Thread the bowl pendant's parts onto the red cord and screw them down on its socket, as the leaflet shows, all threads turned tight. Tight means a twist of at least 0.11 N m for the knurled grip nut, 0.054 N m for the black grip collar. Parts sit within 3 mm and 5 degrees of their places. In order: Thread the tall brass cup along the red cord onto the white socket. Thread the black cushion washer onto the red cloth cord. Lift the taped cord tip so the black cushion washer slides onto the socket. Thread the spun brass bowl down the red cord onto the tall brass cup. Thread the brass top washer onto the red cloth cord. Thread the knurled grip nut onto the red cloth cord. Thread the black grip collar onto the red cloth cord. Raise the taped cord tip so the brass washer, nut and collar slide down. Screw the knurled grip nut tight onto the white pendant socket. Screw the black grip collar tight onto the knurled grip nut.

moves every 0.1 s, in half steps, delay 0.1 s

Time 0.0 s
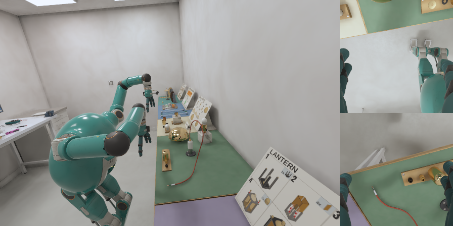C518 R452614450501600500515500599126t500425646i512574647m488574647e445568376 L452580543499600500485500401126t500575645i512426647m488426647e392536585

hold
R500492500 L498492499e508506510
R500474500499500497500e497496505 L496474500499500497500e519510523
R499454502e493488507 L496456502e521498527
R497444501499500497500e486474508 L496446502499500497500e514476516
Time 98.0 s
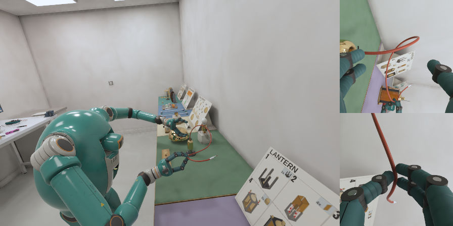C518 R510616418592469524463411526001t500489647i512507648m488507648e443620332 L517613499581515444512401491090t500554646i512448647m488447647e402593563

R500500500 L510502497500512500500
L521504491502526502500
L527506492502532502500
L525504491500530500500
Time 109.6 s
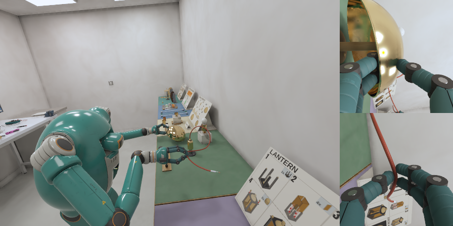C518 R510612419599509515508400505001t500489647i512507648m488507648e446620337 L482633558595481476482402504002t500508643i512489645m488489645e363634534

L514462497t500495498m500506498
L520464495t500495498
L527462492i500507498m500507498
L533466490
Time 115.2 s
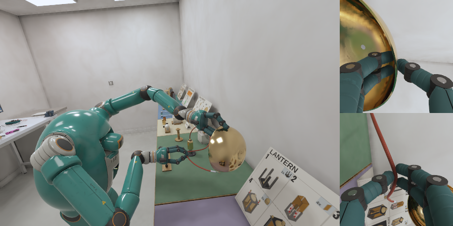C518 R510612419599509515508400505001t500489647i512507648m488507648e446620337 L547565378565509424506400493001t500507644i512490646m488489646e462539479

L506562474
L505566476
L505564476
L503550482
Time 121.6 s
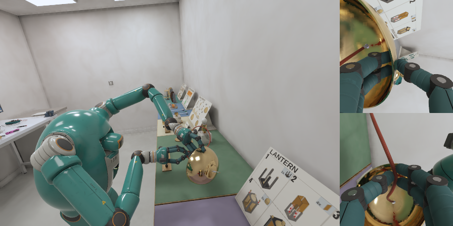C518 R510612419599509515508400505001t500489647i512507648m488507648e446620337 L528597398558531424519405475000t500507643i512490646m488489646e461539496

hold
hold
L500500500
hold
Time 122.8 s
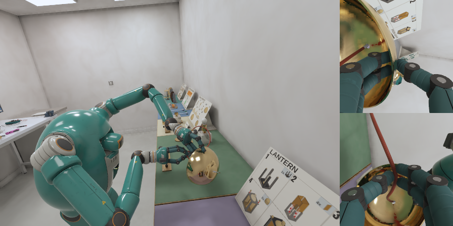C518 R510612419599509515508400505001t500489647i512507648m488507648e446620337 L528597398558531424519405475000t500507643i512490646m488489646e461539496

R508512496492500496500 L485494511
R508512494492500496500 L481494511500496500500
R508512494492500498500 L481494511500496500500
R510512495490500497500 L483492511500496500500
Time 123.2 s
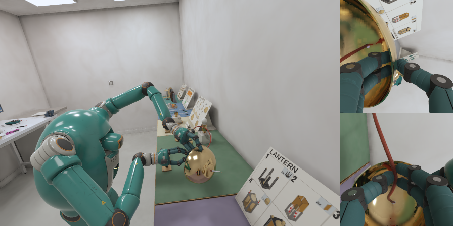C518 R511614418599507514506401509001t500489647i512507648m488507648e445619336 L525596400559531426519405475000t500507643i512490646m488489646e460536497

R510512493490500495500 L483494513498496500500
R511510491490500495500 L479494515500496500500e488472499
R511508487488500495500e505488488 L475494517500494500500
R511504485486500493500e507484486 L473488516500494500500
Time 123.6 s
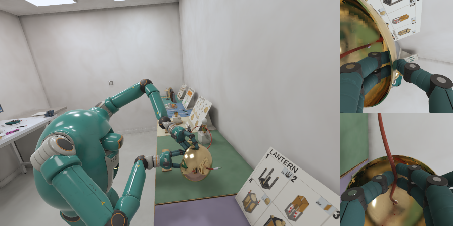C518 R514616416599505514503402517001t500489647i512507648m488507648e445619334 L521595403562531428520405476000t500507643i512490646m488489646e458531497

R509506486486500495500 L473492516500494500500
R504504494488500495500 L477492515500494500500
R498502500490500495500 L481494513500496500500
R496500502492500496500 L483494511500496500500
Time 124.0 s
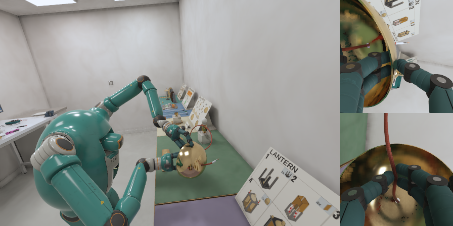C518 R515617414599502513498404526001t500489647i512507648m488507649e446616332 L516594407565531431522405477000t500507643i512490646m488489646e455525497

R494500504492500498500 L481494511500496500500
R494500504492500498500 L481494511500496500500
R496500504492500496500 L483494511
R498500502 L490496507500498500500
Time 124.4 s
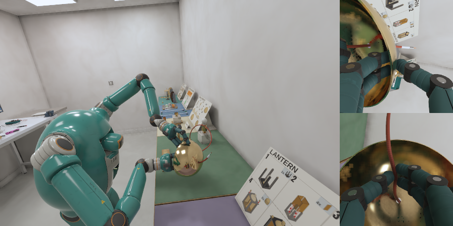C518 R514617414599500513496405532001t500489647i512507648m488507649e446616333 L512593409567532432522405478000t500507643i512490646m488489646e453522498

R498500500498500500500
hold
Li500507497m500505499
hold
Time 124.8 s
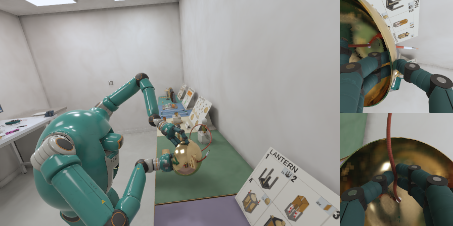C518 R514617415599500513495406534001t500489647i512507648m488507649e446616333 L511593410567532433522405478000t500507643i512490646m488489646e453521498

hold
Rt500507497i500496498m500494497
Rt500501498i500502499m500501498
Rt500496498i500506498m500506498
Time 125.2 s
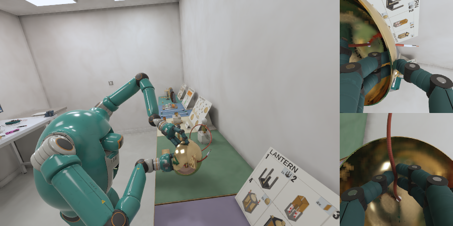C518 R514617415599500513495406534001t500489647i512507648m488508648e446616333 L511593410567532433522405478000t500507643i512490646m488489647e453521498

Ri500507498m500507498
Rt500495499i500506499m500507499
Rt500498500i500503500m500503500
hold
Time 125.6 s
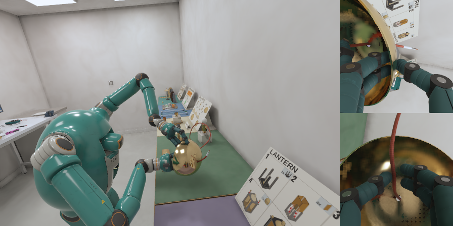C518 R514617415599500513495406534012t500485645i512514646m488514646e446616333 L511593410567532433522405478000t500507643i512490646m488489647e453521498

R498500500t500496500i500504500m500503500
R478500497
R458500494t500497500m500503500
R449500489e485510489
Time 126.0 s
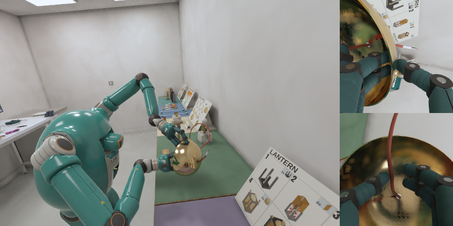C518 R511617414599500513496406534018t500481645i512517646m488517646e446617332 L511593410567532433522405478000t500507643i512490646m488489647e453521498

R447498487t500498500i500503500m500503500e485508487
R445500481e477508481
R444500473e471508474
R442500466e470506470
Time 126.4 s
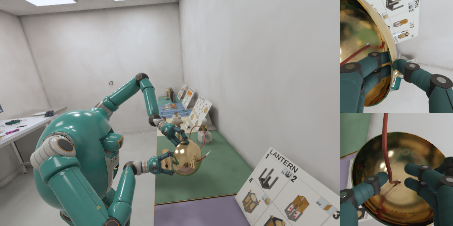C518 R499617410599500513496406534023t500479645i512520646m488519646e441619329 L511592410567532433522405478000t500507643i512490646m488489647e453521498

R444500467e470504470
R465498480 Lt500493497m500506498
hold
hold
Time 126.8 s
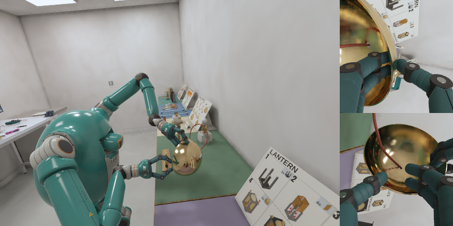C518 R489617405599500514496406534024t500479645i512520646m488520646e436620323 L511592410567532433522405478000t500507643i512490646m488489647e453521498

R502500500
hold
hold
hold
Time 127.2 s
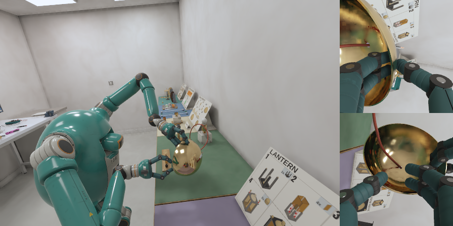C518 R490617405599500513495406534024t500479645i512520646m488520646e436620323 L511593410567532433522405478000t500507643i512490646m488489647e453521498

hold
hold
hold
R499496478494494494500 L502498504498510498500
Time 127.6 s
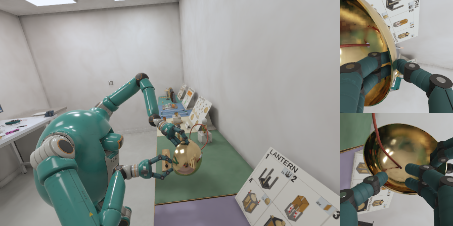C518 R490617405599500513495406534024t500479645i512520646m488520646e436620323 L511593410567532433522405478000t500507643i512490646m488489647e453521498

R501492456489486487500 L503498510498520498500
R501494450487482487500 L505500512498524500500
R501492450489482487500e474426428 L507500512498524500500
R503492450489482487500e472422434 L507500514498524500500
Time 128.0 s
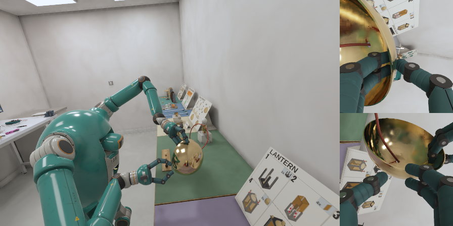C518 R490616396597493523484410540024t500479645i512520646m488520646e431611311 L512592411557530424519405476000t500506643i512490646m488489647e454526507

R503492450489484487500e467426444 L505498512498524498500
R503494456489486487500e471434456 L503498512498522498500
R504492462489486487500e476444467 L501500510500522500500
R510492471491486489500 L506502508500518500500
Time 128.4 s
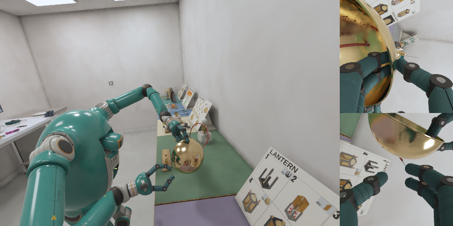C518 R490614387593487535471416545024t500479645i512520646m488520646e425595299 L513592413543529415514404474000t500506643i512490646m488489647e454542522

R511494477491486489500 L509502513500516498500
R513488481491488489500 L507494510498516498500
R517490483490488491500 L505498510496518500500
R525488487490488491500 L504496508496522498500
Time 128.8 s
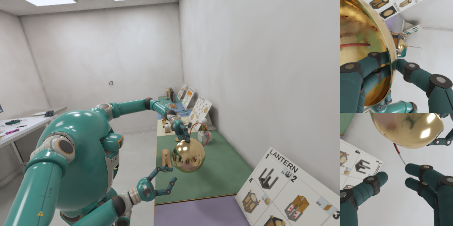C518 R493612382587483546460422548024t500479645i512520646m488520646e421585294 L514593416532530410510405472000t500506643i512490646m488489647e453569530

R532488494491488489500 L505496510498524498500
R536486502493488490500 L505494510498524500500
R540484508492488492500 L506496508496524500500
R541484512490488491500 L506498508496524500500m500507497
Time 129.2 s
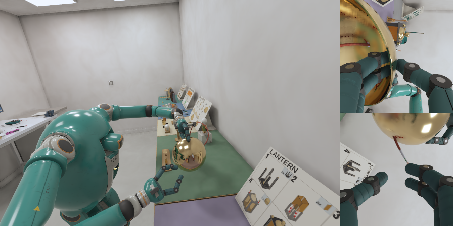C518 R500609381581480555450428548024t500479645i512520646m488520646e422581293 L515592418515528405505404472000t500506643i512490646m488489647e453583527

R531488510492492494500 L504500506498516500500
L502498502
L500496500500502498500
hold
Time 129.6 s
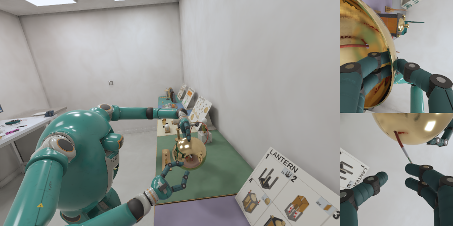C518 R505607383578480559445432549024t500479645i512520646m488520646e425580295 L515592419506527404502404473000t500507643i512490646m488489646e455586523

hold
L500500500
hold
hold
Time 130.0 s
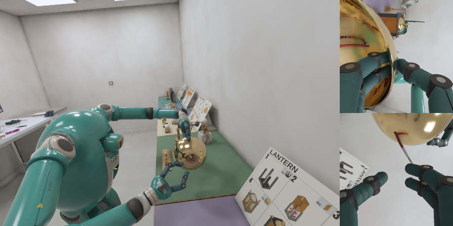C518 R505607383578480559445432549024t500479645i512520646m488520646e425580294 L515592419506527404501404473000t500507643i512490646m488489646e455586523

R506500504499494486500t500503500i500497500m500497500
R512500509496488472500i500498500m500498500
R514502509496484468500m500497500
R513502509496484468500t500502500i500499500e529520520
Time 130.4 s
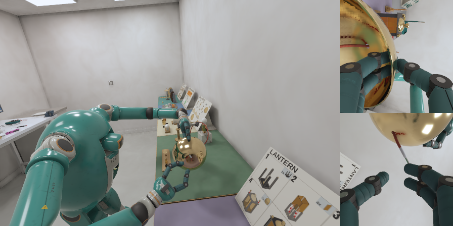C518 R506607384571471564434441547020t500481645i512519646m488518646e426583296 L515592419506527404501404473000t500507643i512490646m488489646e455586523

R511502511494486468500t500505498i500496499m500496499
R511500511494486468500t500501500i500499500m500499500
R514500509496484468500t500499500
R514500509496484468500m500501501
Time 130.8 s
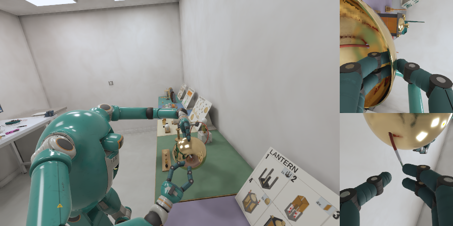C518 R508607387554458573417462540015t500484644i512517646m488516646e433588300 L515592419506527404501404473000t500507643i512490646m488489646e455586523

R514502509494486468500t500498501
R514500509494486468500
R513500511496486466500
R515500511496486468500
